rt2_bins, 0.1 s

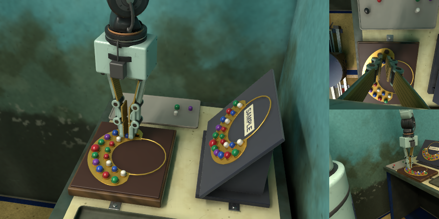R 741 304 56, 0 0 -100, 99 -13 0, 10. Camera 933 -467 639, -11 83 -55, 99 15 3

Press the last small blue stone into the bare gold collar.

0 128 128 129 128 128 128 255
